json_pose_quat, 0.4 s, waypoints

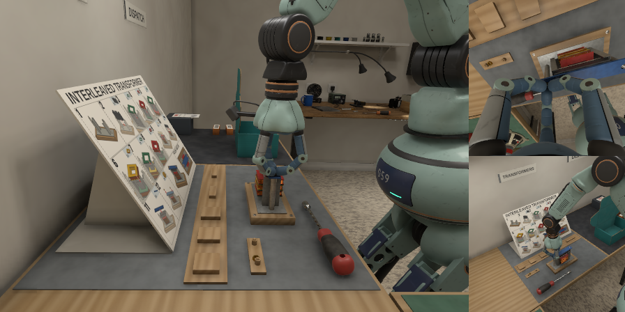R 419 136 100, 0 0 -100, -79 -61 0, 4, tips 0 -9 133, 9 6 133, -9 5 133. Base. Camera 575 658 311, -13 -94 -31, -99 13 3
{"arm": {"position": [0.419, 0.136, 0.100], "rotation": [0.001, -0.898, 0.439, 0.000], "gripper": 0.004, "thumb": [0.000, -0.009, 0.133], "index": [0.009, 0.006, 0.133], "middle": [-0.009, 0.005, 0.133]}, "base": [0.000, 0.000, 0.000]}

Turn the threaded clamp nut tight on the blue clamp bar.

{"arm": {"position": [0.420, 0.136, 0.100], "rotation": [-0.002, -0.894, 0.448, -0.002], "gripper": 0.000, "thumb": [0.000, 0.003, 0.123], "index": [-0.007, -0.003, 0.118], "middle": [0.007, -0.004, 0.118]}}
